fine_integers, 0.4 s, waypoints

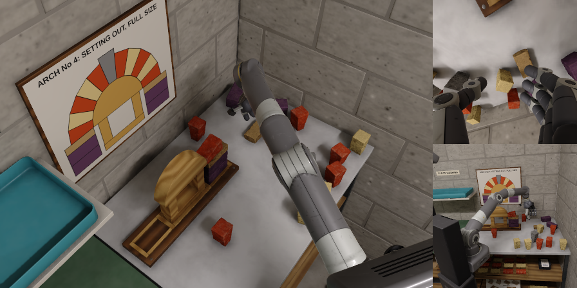R 822 -97 185, 6 -24 -97, 100 0 7, 68, tips 0 -47 176, 30 44 178, 0 44 178, -30 45 178. Base. Camera -118 476 1376, 59 -25 -77, -40 -92 -1
82245,-9737,18500,20771,20521,-1792,6818,0,-4703,17552,3034,4437,17771,0,4445,17790,-3034,4451,17820,0,0,0

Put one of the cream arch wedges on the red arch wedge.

83215,-19069,12224,20500,16004,-3472,6848,0,-4742,17554,3034,4473,17775,0,4482,17794,-3034,4488,17824,1,0,1
